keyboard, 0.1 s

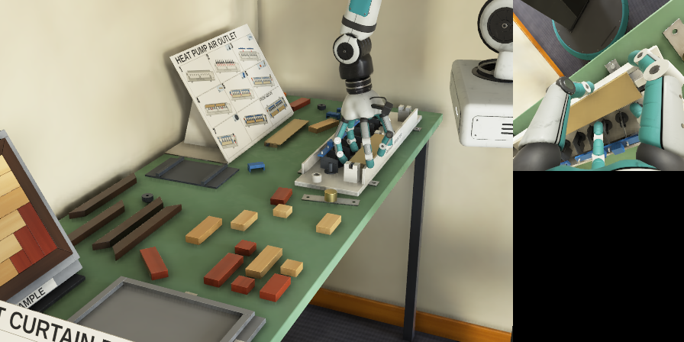R 253 624 1548, 18 98 -8, -88 20 44, 87, tips 0 -24 147, 74 -24 147, 39 52 147, -39 53 147, -71 -23 147. Base. Camera 688, -1 40 92, 100 3 0

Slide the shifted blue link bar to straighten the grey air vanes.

> a1 r6 w1
